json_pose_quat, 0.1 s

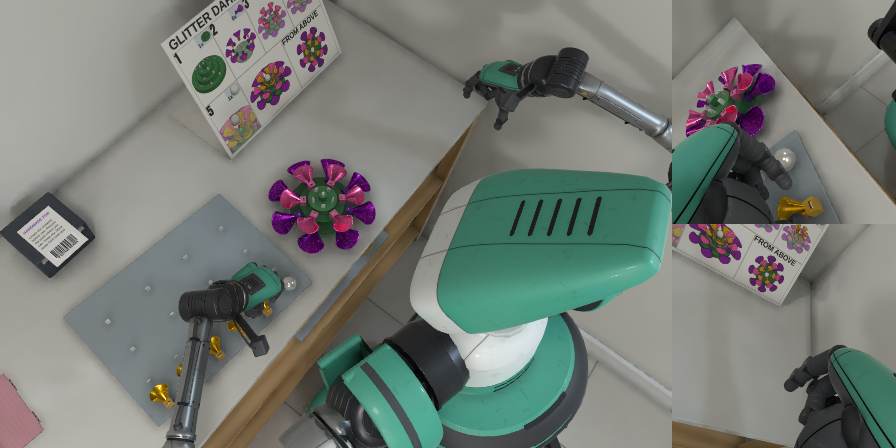R 388 -331 1032, -1 -1 -100, 100 -1 -1, 52, tips 15 1 125, 15 92 126, 6 43 74, -10 40 66, -22 39 59. L 341 218 871, 1 0 -100, -18 98 -1, 12, tips 15 -28 124, 16 -66 126, 6 -43 74, -10 -41 66, -21 -39 60. Camera 27 384 1938, 31 -32 -89, -59 -80 8
{"right": {"position": [0.388, -0.331, 1.032], "rotation": [0.001, -0.710, -0.705, 0.006], "gripper": 0.052, "thumb": [0.015, 0.001, 0.125], "index": [0.015, 0.092, 0.126], "middle": [0.006, 0.043, 0.074], "ring": [-0.010, 0.040, 0.066], "little": [-0.022, 0.039, 0.059]}, "left": {"position": [0.341, 0.218, 0.871], "rotation": [0.004, -0.089, 0.996, -0.002], "gripper": 0.012, "thumb": [0.015, -0.028, 0.124], "index": [0.016, -0.066, 0.126], "middle": [0.006, -0.043, 0.074], "ring": [-0.010, -0.041, 0.066], "little": [-0.021, -0.039, 0.060]}}

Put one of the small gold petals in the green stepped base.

{"right": {"thumb": [0.015, 0.001, 0.124], "middle": [0.006, 0.043, 0.075], "little": [-0.021, 0.039, 0.060]}, "left": {"position": [0.340, 0.219, 0.857], "rotation": [0.002, -0.090, 0.996, -0.001], "gripper": 0.013, "thumb": [0.015, -0.027, 0.124], "index": [0.015, -0.067, 0.125], "middle": [0.006, -0.044, 0.073]}}
